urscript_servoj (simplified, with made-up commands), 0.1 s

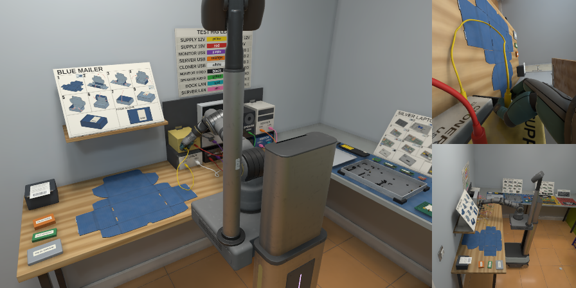R joints 1 67 -28 51 -102 -76 26, 655 -5 117, 52 12 -84, -21 98 0, 0, tips 23 41 88, 16 41 90, 5 38 53. Torso joints 580. Base. Camera -630 546 753, 79 -46 -40, -51 -86 -1
servoj([0.0168, 1.1638, -0.4882, 0.8935, -1.7875, -1.3242, 0.4483])
rq_move(255)
set_thumb([0.023, 0.041, 0.088])
set_index([0.016, 0.041, 0.090])
set_middle([0.005, 0.038, 0.053])
set_torso([0.580])
set_base([0.000, 0.000, 0.0000])

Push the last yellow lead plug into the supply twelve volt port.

servoj([0.0293, 1.1779, -0.4878, 0.8534, -1.7895, -1.3414, 0.4491])
set_thumb([0.016, 0.044, 0.086])
set_index([0.017, 0.034, 0.086])
set_middle([0.005, 0.037, 0.056])
